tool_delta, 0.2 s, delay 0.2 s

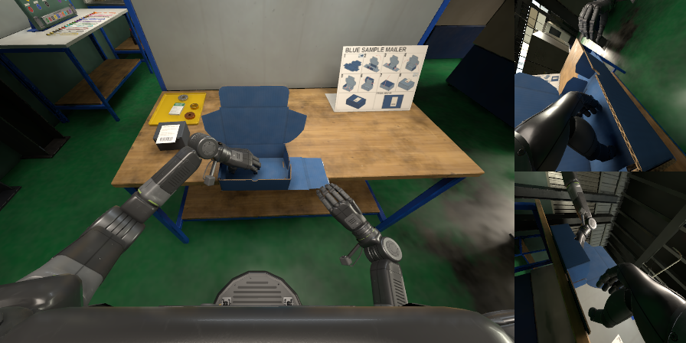R 234 544 318, -26 29 92, -66 -75 5, 41, tips 15 19 125, 21 75 125, 4 75 126, -12 76 121, -27 77 109. L -51 560 437, 2 95 32, -100 2 -1, 73, tips 16 -2 124, 21 -91 126, 4 -90 125, -12 -91 122, -27 -93 108. Base. Head 0 52. Camera 1429, 0 79 61, 100 0 0

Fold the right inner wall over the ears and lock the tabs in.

R531438526489486515501t500499500i501500500m500500500l500500500 L506501512497501501484t500491501i500503500m500502500r500500500l500500500 B500500500
